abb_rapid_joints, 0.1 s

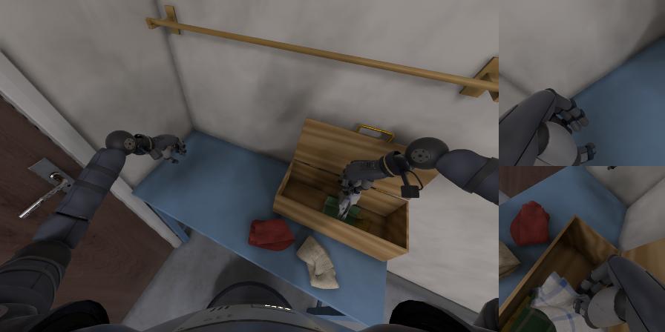R joints 57 78 -74 111 96 -53 -38, 430 -322 190, -6 -12 -99, 45 88 -14, 0, tips 14 43 123, 20 55 126, 4 53 125, -13 48 122, -28 50 110. L joints 27 39 -21 89 59 -59 -13, 604 273 158, 8 -14 -99, -88 45 -14, 24, tips 15 -27 124, 21 -66 125, 4 -66 126, -13 -66 122, -28 -69 109. Torso joints 771. Base. Head 0 52. Camera 125 0 715, 61 0 -79, 0 -100 0
T_ROB_R: MoveAbsJ [56.8,78.4,-73.5,110.9,95.8,-53.0,-37.6], vmax, fine, tool0;
T_ROB_R: g_MoveTo 0.0;
T_ROB_R: Set_thumb [14.3,42.9,122.5];
T_ROB_R: Set_index [20.5,55.4,126.0];
T_ROB_R: Set_middle [3.6,53.4,125.0];
T_ROB_R: Set_ring [-12.6,48.1,121.7];
T_ROB_R: Set_little [-27.7,50.0,109.6];
T_ROB_L: MoveAbsJ [26.5,39.2,-20.7,88.6,58.8,-58.5,-13.3], vmax, fine, tool0;
T_ROB_L: g_MoveTo 24.1;
T_ROB_L: Set_thumb [15.3,-27.3,124.2];
T_ROB_L: Set_index [20.9,-66.4,125.3];
T_ROB_L: Set_middle [3.9,-66.4,125.5];
T_ROB_L: Set_ring [-12.7,-66.4,121.9];
T_ROB_L: Set_little [-27.8,-68.6,109.4];
Set_torso [770.8];
Set_base [0.0,0.0,0.0];
Set_head [0.0,52.1];

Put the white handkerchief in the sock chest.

T_ROB_R: MoveAbsJ [54.9,77.9,-74.4,109.5,94.6,-51.4,-38.8], vmax, fine, tool0;
T_ROB_R: Set_thumb [17.5,60.7,114.6];
T_ROB_R: Set_index [20.1,41.2,120.3];
T_ROB_R: Set_middle [4.5,48.4,122.7];
T_ROB_R: Set_ring [-12.6,48.0,121.7];
T_ROB_R: Set_little [-27.7,50.5,109.6];
T_ROB_L: g_MoveTo 24.5;
T_ROB_L: Set_thumb [15.2,-26.4,125.0];
T_ROB_L: Set_index [20.8,-66.6,125.5];
T_ROB_L: Set_middle [3.9,-66.5,125.5];
T_ROB_L: Set_ring [-12.6,-66.4,121.9];
T_ROB_L: Set_little [-27.9,-68.5,109.6];
